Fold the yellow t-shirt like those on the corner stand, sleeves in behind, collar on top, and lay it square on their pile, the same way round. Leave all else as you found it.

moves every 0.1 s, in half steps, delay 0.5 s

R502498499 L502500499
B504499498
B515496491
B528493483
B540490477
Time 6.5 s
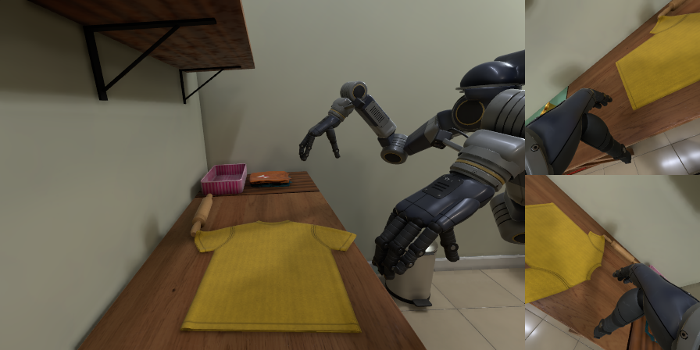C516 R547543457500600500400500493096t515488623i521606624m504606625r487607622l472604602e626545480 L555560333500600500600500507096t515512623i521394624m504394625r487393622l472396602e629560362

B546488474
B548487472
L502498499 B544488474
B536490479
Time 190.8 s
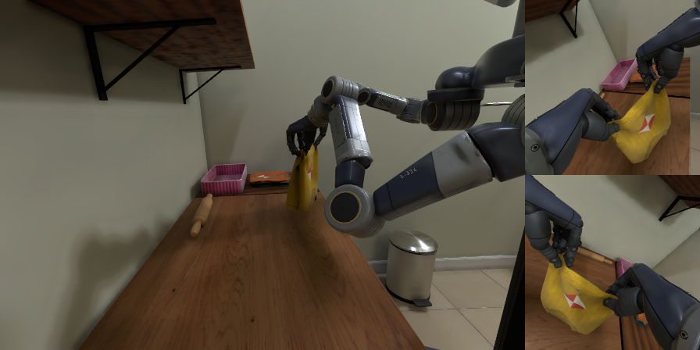C516 R543536474476597492405478524002t518536625i521553627m504554625r489549620l472549609e650511503 L531536446500595531570522432001t513462625i523446627m502445625r488457619l472451610e542552359

R510498519502482499500 L530500512499486498500
R510498517502484499500 L528498511500486498500
R509498515500486498500 L528498511500486498500
R509498515500488498500e500502500 L526498511500486498500
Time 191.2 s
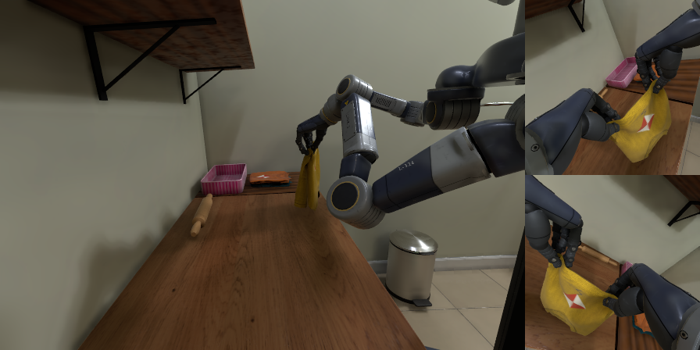C516 R545536480479597490403480510002t518537625i521554627m504553625r489549620l472549609e654514501 L538536450497595531579521443001t513462625i523447627m502445625r488457619l472451610e544550366

R507498512502488499500 L524498510500488498500
R508498510502488499500 L522498510500488498500
R506498508500490500500 L520498509500490498500
R506498508500490500500 L519498507500492498500
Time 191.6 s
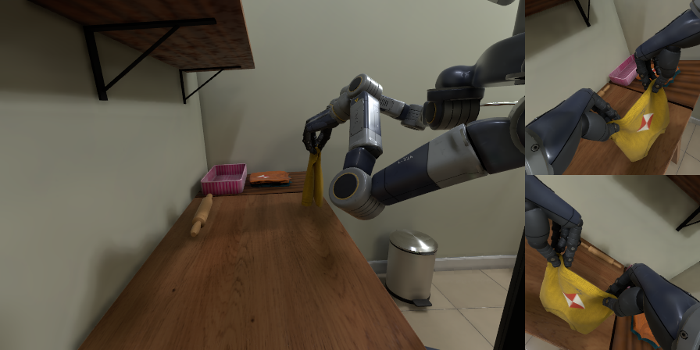C516 R547536485481598488402481498002t519537625i521554627m504553624r489549620l472549609e655518501 L544536454495595531586520452001t512462625i523447627m502445625r488457619l472451610e547547372

L512500503
hold
hold
hold
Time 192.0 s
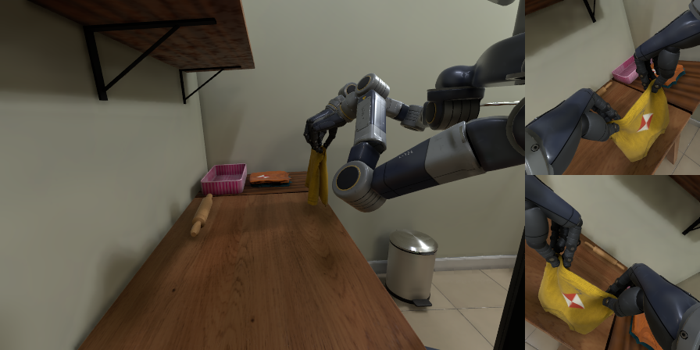C516 R549536488484598487402482489002t519537625i521554627m504553624r489549620l472549609e655519501 L549536457494595530590518461001t512462625i523447627m502445625r488457619l472451610e551545378

hold
hold
hold
hold
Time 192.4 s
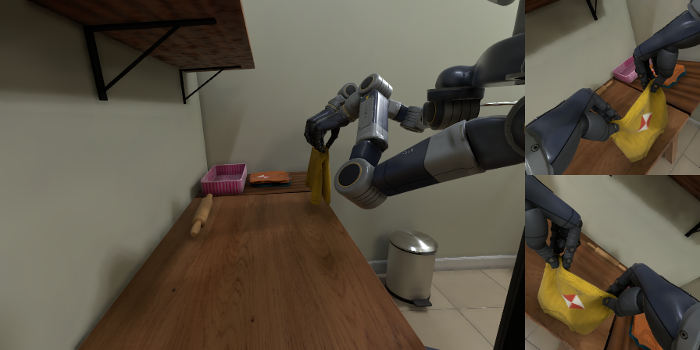C516 R549536489484598486403482486002t519537625i521554627m504553624r489549620l472549609e654520501 L550536458494595530591518463001t512462625i523447627m502445625r488457619l472451610e553545380

hold
hold
hold
hold
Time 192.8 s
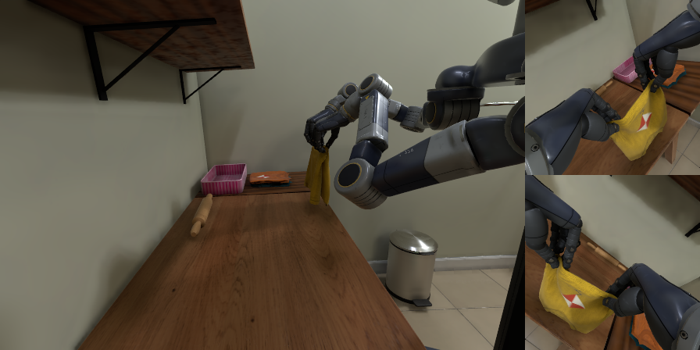C516 R549536489484598487403482486002t519537625i521554627m504553624r489549620l472549609e654520501 L550536458494595530591518463001t512462625i523447627m502445625r488457619l472451610e553545380

hold
hold
B502496500
B505488500
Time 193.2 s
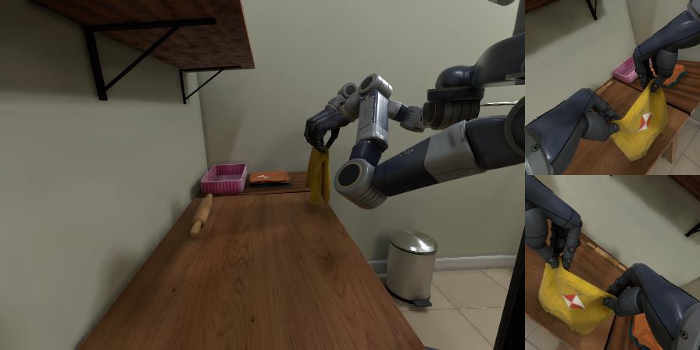C516 R549536489484598487403482486002t519537625i521554627m504553624r489549620l472549609e654520501 L550536458494595530591518463001t512462625i523447627m502445625r488457619l472451610e553545380

B509479500
B513471500
B516463501
L502498500500498500500 B519456501
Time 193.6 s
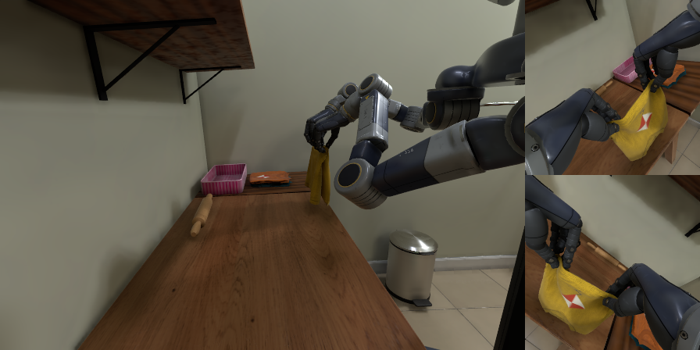C516 R549536489484598487403482486002t519537625i521554627m504553624r489549620l472549609e654520501 L550536458494595530591518463001t512462625i523447627m502445625r488457619l472451610e553545380

L502498499 B522450500
B524446500
B525443501
B526441501
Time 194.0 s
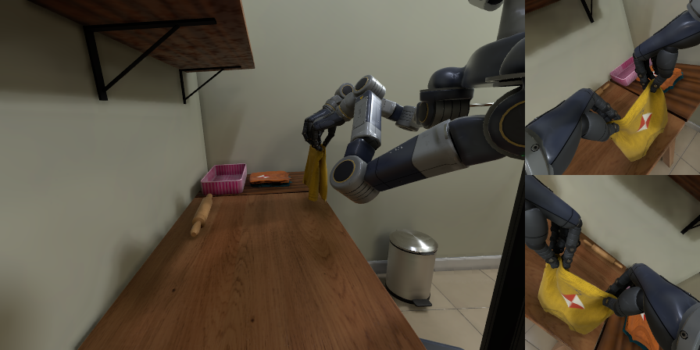C516 R549536499484598487403482486002t519537625i521554627m504553624r489549620l472549609e654520510 L550536469494595530591518463001t512462625i523447627m502445625r488457619l472451610e552545389

B526441500
B525442500
B524444501
B523447501
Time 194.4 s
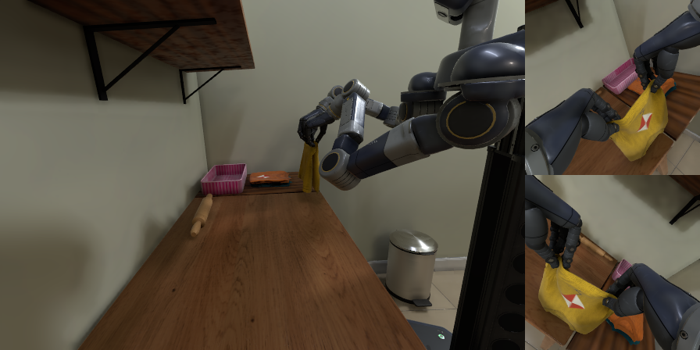C516 R547536524484598487403482486002t519537625i521554627m504553624r489549620l472549609e652520533 L548536493494595530592518464001t512462625i523447627m502445625r488457619l472451610e551544412

R501498496 B521452500
B519458500
B516465500
B512473500
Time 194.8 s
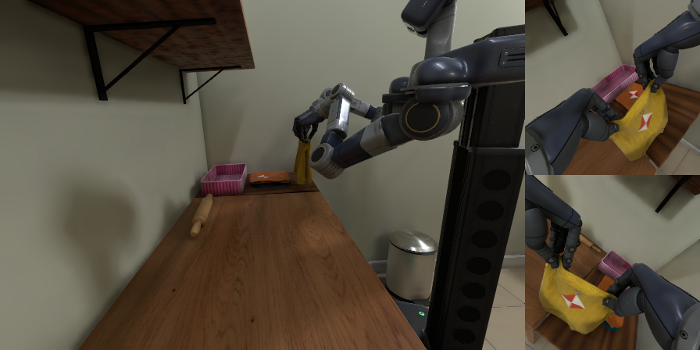C516 R545536552484598486403482486002t519537625i521554627m504553624r489549620l472549609e651520561 L547536522494595530592518464001t512462625i523447627m502445625r488457619l472451610e549544440

B508481500
B504490500
hold
hold
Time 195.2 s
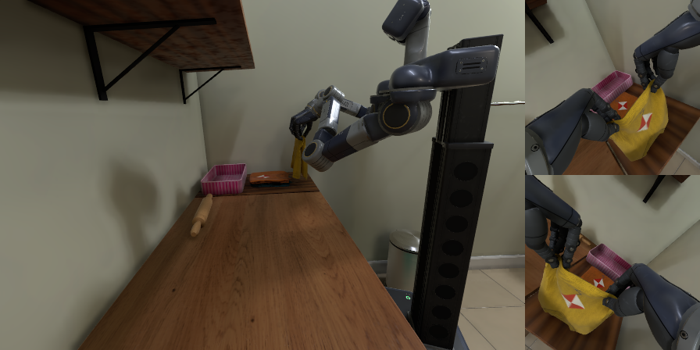C516 R544536572484598486403482485002t519537625i521554627m504553624r489549620l472549609e649520585 L545536542493595530592518464001t512462625i523447627m502445625r488457619l472451610e548545463

hold
hold
hold
hold
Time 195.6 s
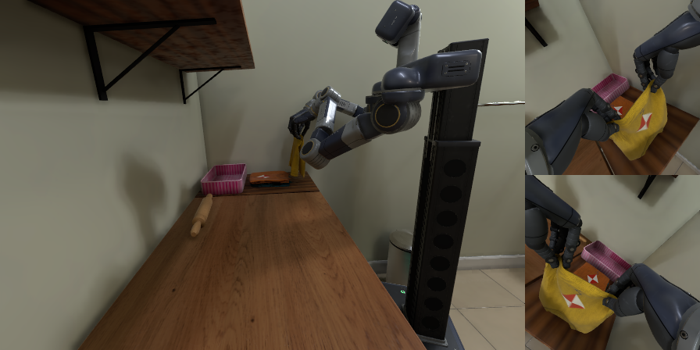C516 R544536582484598486403482485002t519537625i521554627m504553624r489549620l472549609e649520595 L545536551493595530592518464001t512462625i523447627m502445625r488457619l472451610e547545473

hold
hold
L501498496
hold
